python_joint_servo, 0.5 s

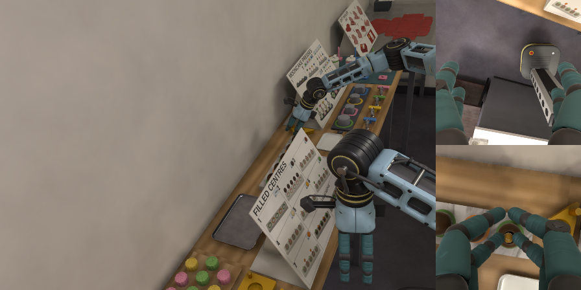R joints 70 68 -89 79 -108 44 -63, 593 -456 942, 49 -6 -87, -12 -99 0, 2, tips 19 -11 130, 19 7 129, -19 13 131, -19 -13 131. L joints 152 76 -128 107 110 -108 119, 394 380 1225, 0 0 -100, 0 -100 0, 112, tips 19 66 131, 19 -66 131, -19 -66 131, -19 66 131. Torso joints 786. Base. Camera 427 865 1823, 30 -77 -56, -95 -23 -19
right.servo_j([1.224, 1.178, -1.545, 1.386, -1.887, 0.771, -1.097])
right.gripper.move(0.002)
right.move_thumb(0.019, -0.011, 0.130)
right.move_index(0.019, 0.007, 0.129)
right.move_middle(-0.019, 0.013, 0.131)
right.move_ring(-0.019, -0.013, 0.131)
left.servo_j([2.653, 1.319, -2.238, 1.859, 1.913, -1.878, 2.078])
left.gripper.move(0.112)
left.move_thumb(0.019, 0.066, 0.131)
left.move_index(0.019, -0.066, 0.131)
left.move_middle(-0.019, -0.066, 0.131)
left.move_ring(-0.019, 0.066, 0.131)
torso.move(0.786)
base.move(0.000, 0.000, 0.000)

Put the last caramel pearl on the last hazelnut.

right.servo_j([1.195, 1.166, -1.557, 1.373, -1.916, 0.733, -1.075])
right.move_middle(-0.019, 0.009, 0.129)
right.move_ring(-0.019, -0.009, 0.129)
